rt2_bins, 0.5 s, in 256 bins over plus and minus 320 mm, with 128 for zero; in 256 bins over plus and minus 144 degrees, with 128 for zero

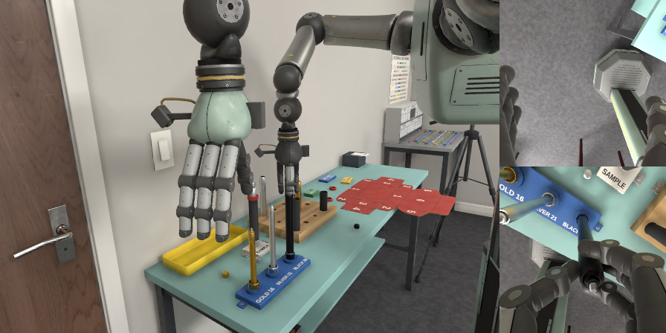R 436 -86 209, 0 -1 -100, 29 -96 1, 17, tips 0 -10 141, 23 5 141, 0 24 147, -23 5 141. L 407 420 367, 0 0 -100, 0 -100 0, 126, tips 0 76 145, 23 -74 147, 0 -74 147, -23 -74 147. Base. Camera 241 795 524, 32 -91 -26, -95 -32 -4

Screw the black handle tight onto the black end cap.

0 129 128 128 128 128 75 252 128 127 129 128 127 128 128 125 127 128 127 128 128 128 128 128 128 128 0 128 128 128 128 128 128 128 128 128 128 128 128 128 128 128
